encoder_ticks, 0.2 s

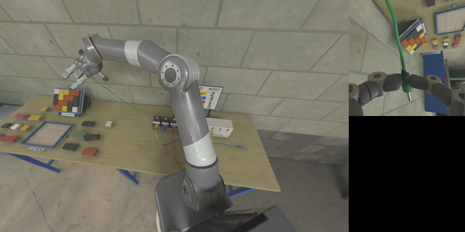R joints 5 35 48 71 -33 39 -102, 778 392 486, 58 52 -62, -65 76 2, 8, tips 0 -19 156, 30 108 170, 0 13 160, -30 95 176. Torso joints 827. Base. Camera 13 130 834, 62 -23 -75, -34 -94 0
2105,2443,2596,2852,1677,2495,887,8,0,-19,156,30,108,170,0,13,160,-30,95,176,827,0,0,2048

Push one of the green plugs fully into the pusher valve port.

2070,2443,2593,2797,1669,2497,898,0,0,-4,148,30,108,170,0,-13,143,-30,95,176,827,0,0,2048
